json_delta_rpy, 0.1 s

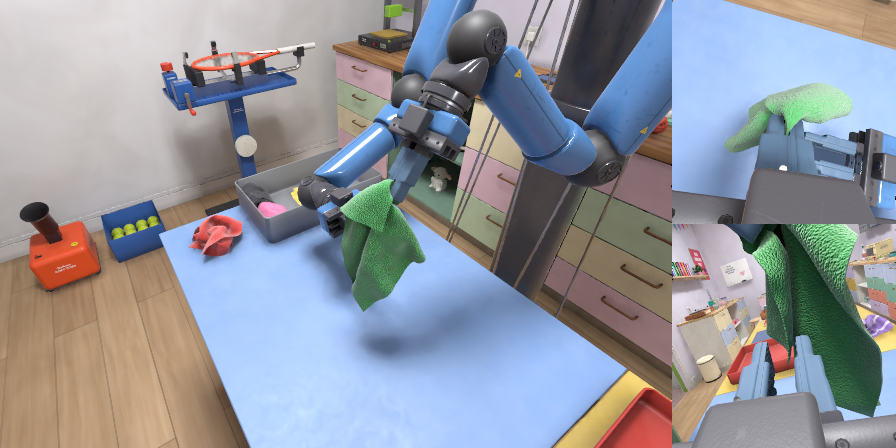R 531 28 206, 3 98 17, 99 -1 -12, 20. L 534 71 314, 60 4 -80, 7 -100 0, 3. Base. Camera 850 402 607, -42 -66 -62, -83 56 -3

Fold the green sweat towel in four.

{"right": {"position": {"x": 0.5, "y": 3.2, "z": 0.0}}, "left": {"grip": 0.05}}
